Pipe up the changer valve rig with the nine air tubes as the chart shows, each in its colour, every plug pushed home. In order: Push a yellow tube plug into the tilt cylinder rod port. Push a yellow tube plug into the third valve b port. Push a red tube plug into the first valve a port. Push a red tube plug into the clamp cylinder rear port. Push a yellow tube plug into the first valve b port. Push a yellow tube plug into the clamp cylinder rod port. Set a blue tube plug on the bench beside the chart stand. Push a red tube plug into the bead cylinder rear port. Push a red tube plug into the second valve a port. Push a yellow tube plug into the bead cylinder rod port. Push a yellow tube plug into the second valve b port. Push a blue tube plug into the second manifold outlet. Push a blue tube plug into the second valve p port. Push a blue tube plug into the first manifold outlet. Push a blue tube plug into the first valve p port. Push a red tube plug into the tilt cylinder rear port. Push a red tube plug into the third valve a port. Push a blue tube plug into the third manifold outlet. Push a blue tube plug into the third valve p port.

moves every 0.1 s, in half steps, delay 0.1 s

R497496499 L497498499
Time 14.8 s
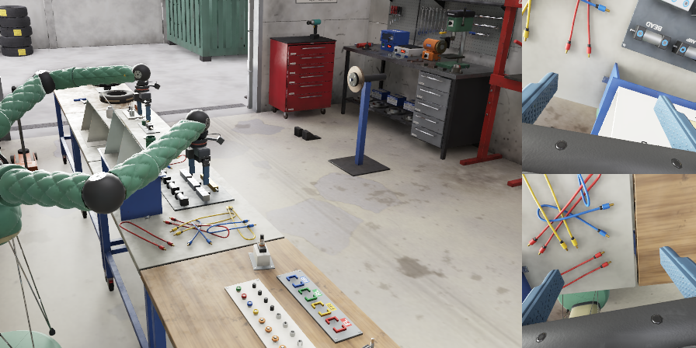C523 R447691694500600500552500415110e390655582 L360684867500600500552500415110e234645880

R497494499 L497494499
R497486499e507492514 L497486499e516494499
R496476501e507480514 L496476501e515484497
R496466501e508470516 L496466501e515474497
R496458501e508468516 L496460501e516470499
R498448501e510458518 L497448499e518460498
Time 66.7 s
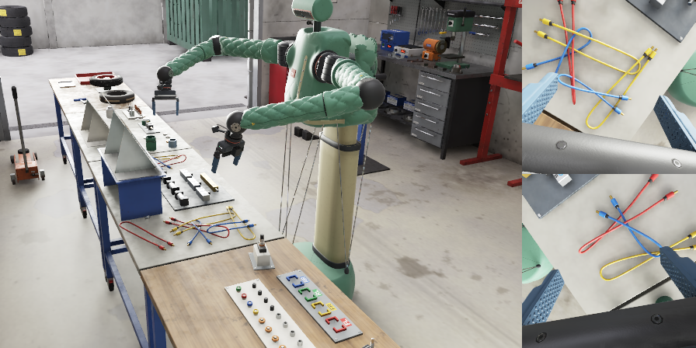C523 R376697919503595468400500491110e436621999 L467696735476595522567500574110e602612714

B527507507
B523507506
B516505504
B509502502
hold
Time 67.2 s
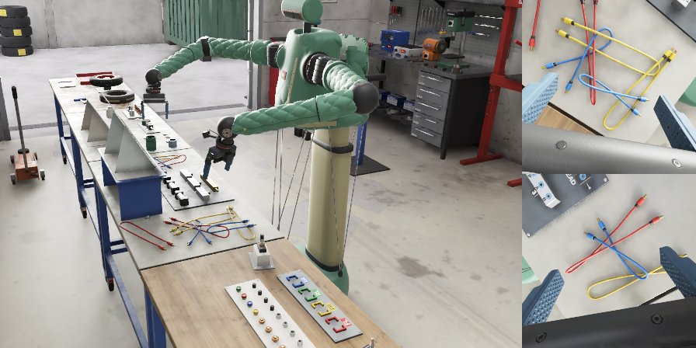C523 R365697906504595468401501489110e424621999 L460697723475594522566500575110e598612706

L502494506
hold
hold
hold
hold
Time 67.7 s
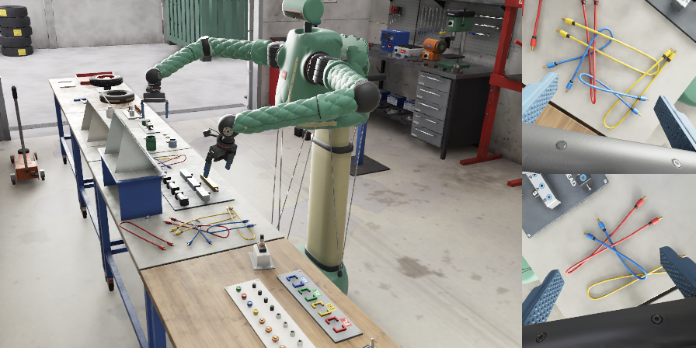C523 R365696906504595468401500489110e423621999 L460697723475594521566500575110e597612706

hold
hold
hold
hold
L502500511494514494460
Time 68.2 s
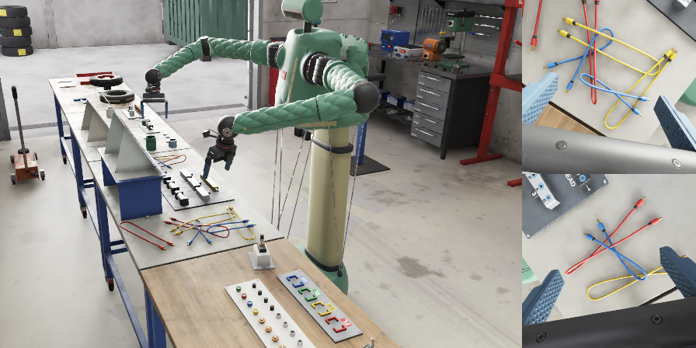C523 R365697906504595468401500489110e423621999 L460697723475594521566500575110e597612706

L505504518491528490460
L506504527483540485460
L510506529480546485460
L510504532476550485460e434484499
L508506530474552486460e437482499
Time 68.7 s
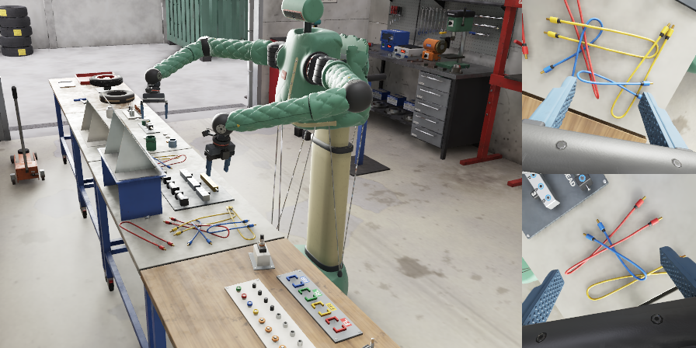C523 R365697905504595468401501489110e423621999 L461699728491598515585500553055e587610705

L502508528473552489500e431484501
L497520521474550491500e433488501
L486530512472550495500e426490504
L476540507472552497500e426498504
L471544503471552500500e428504505
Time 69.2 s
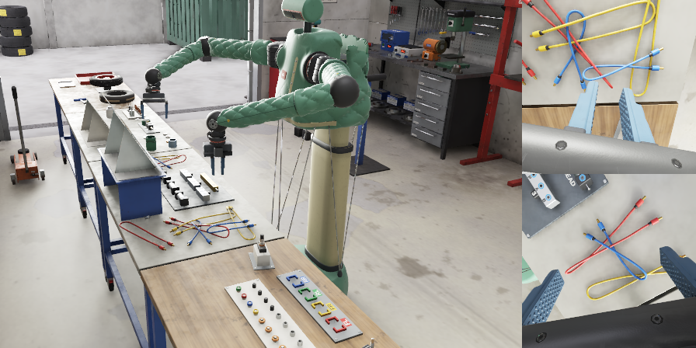C523 R365697906504595468401500489110e423621999 L460703733500600494599500514026e577606706

L471546503472552502500e434506506
L469546504472550505500
L465546502471550507500
L457550497475548510500e455542504
Re488502486 L449560493478546510500e455554504
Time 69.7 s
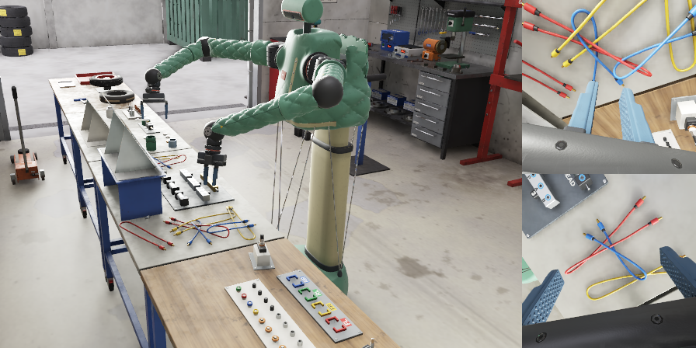C523 R365697906504595468401501489110e423621999 L451716734490595471595500468026e564608707

L439572485479542512500e447552507
L433574483483540514500
L429576480484538516500
L430578482484538516500
L437566485486532514500e439540517
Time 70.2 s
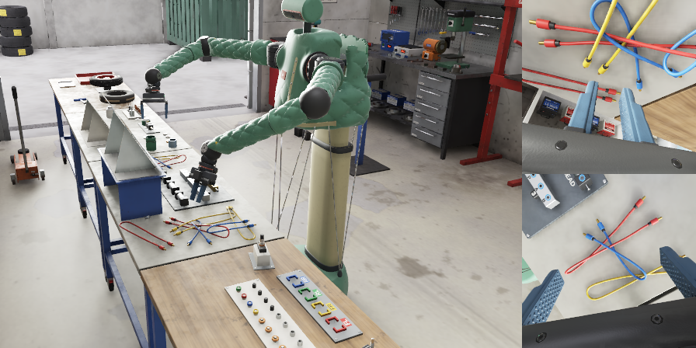C523 R365697906504595468401501489110e423620999 L435734730468587463576500435026e553620709

L452550489491526511500e454532514
L474526493496516508500e471526510
L493508497e484516506
Le486508504
hold
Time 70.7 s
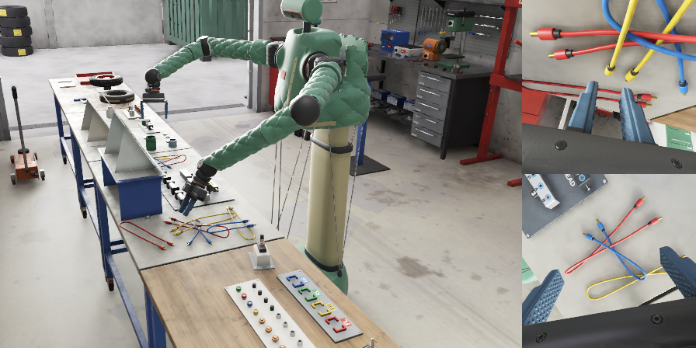C523 R365697906504595468401501489110e423620999 L424745728455582464562500422026e546626711

hold
hold
L503498498
L505498497
hold
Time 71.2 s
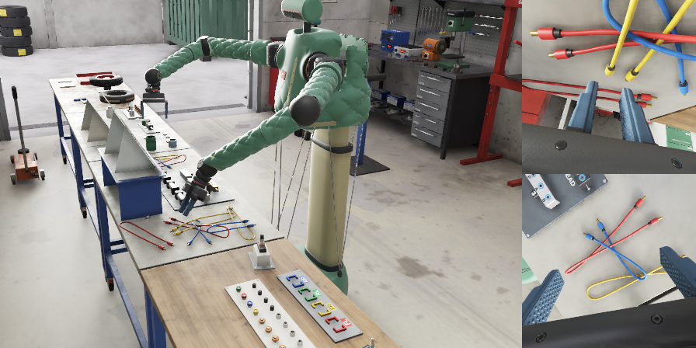C523 R365697906504595468401501489110e423620999 L424745728455581464562500422026e546626710

hold
hold
L491510490500500500496
L478526481
L469538475498498501500
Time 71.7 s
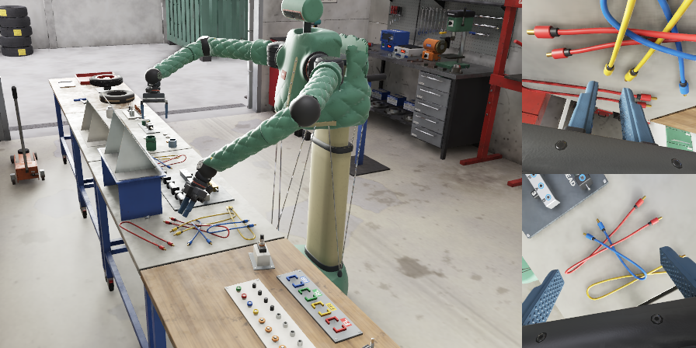C523 R365697906504595468401500489110e423620999 L423747727455581464562500422024e546627711

L469540475
L475538481
L487532487
L495528496
L499522496
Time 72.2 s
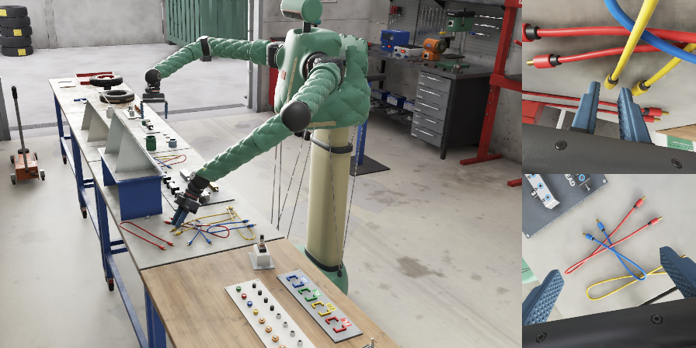C523 R365697906504595468401501489110e423620999 L417757722455581463563500422022e538633714

hold
L502502499
hold
L503498501500500500478
Le483500507
hold
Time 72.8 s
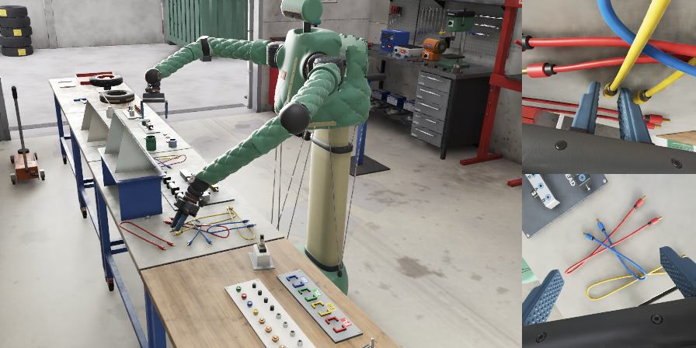C523 R365697906504595468401501489110e423620999 L416760722455581463563500422022e537635714

hold
hold
hold
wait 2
L502476499
L502450499502500499500
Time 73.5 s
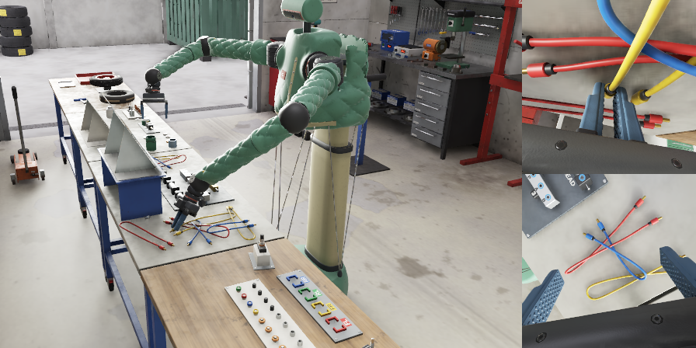C523 R365697906504595468401501489110e423620999 L416758722455581463563500422012e537634714

L503424498
L504412499502500496500
L504408499502500496500e504446495
L503404501504500495500e501446497
Re489510483 L506406501504500495500e512456492
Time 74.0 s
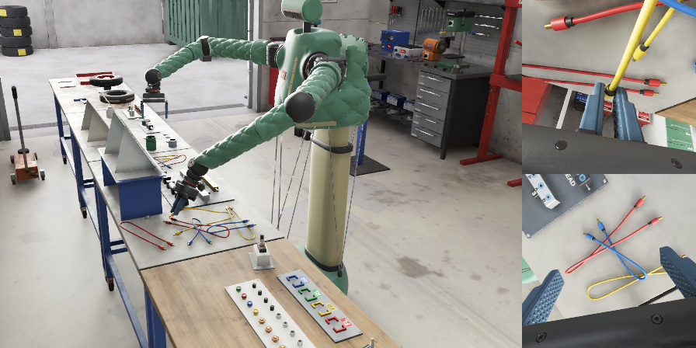C523 R365697906504595468401501489110e423620999 L416740722456582464563500422012e541623712

L509408503504500495500e522474493
L522416512506500494500e529482493
L530414516509500492500
L540418524509500489500
L545418528510500486500
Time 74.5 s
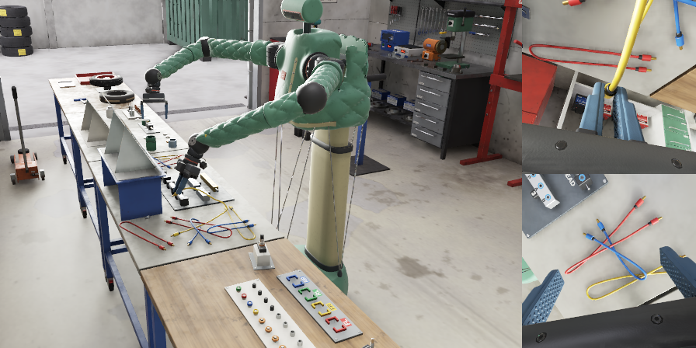C523 R365697906504595468401501489110e423621999 L421717724461587469563500422012e551614709

L549420530510500486500
L547424531511500488500
L550424531511500488500e523466499
L550426531510500486500
L554430534510500486500
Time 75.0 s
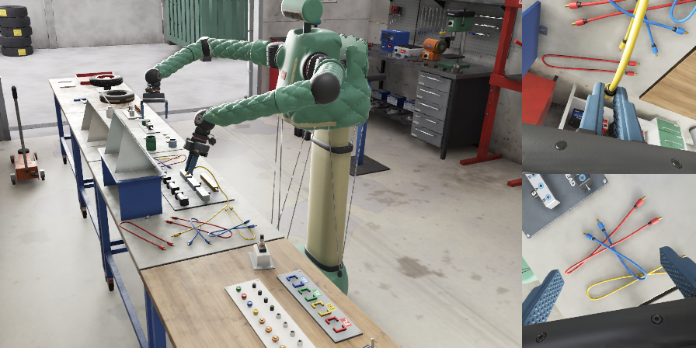C523 R365697906504595468401501489110e423621999 L433698732471593477562500422012e562605707

L561438536509500489500
L565444539508498490500
L568448541508498490500e531484499
L571448544508500490500e527482501
L571450544508500490500
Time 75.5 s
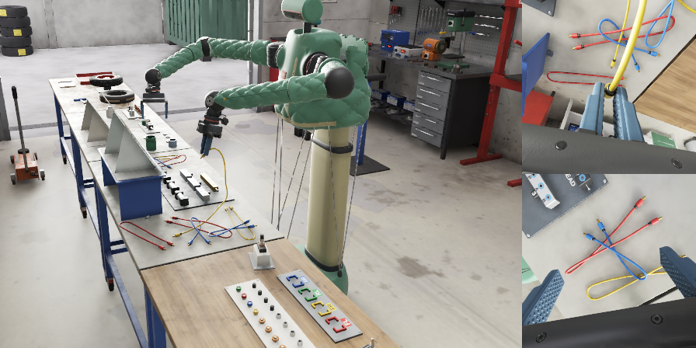C523 R365697906504595468401501489110e423621999 L448683742479596484563500422012e574599707

L571450544506500491500
L571454544506500491500
L572458546507500493500
L573466547506500494500e530498502
L577472550504500495500e531496503
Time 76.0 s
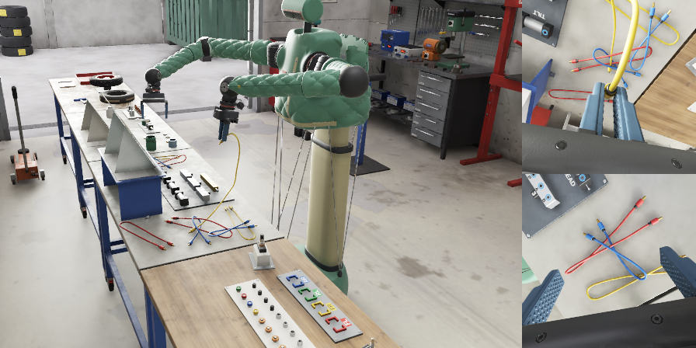C523 R365697906504595468401501489110e423621999 L466671753486598489563500422012e587598707

L577476550504500495500e533500502
L567482542e530504502
L554484534502500496500
L531490520
L513496508
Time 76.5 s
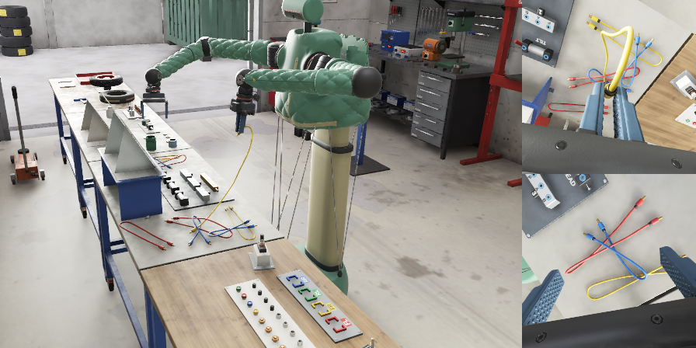C523 R365697906504595468401500489110e423621999 L482667764489599491562500422012e598599707

hold
hold
hold
hold
hold
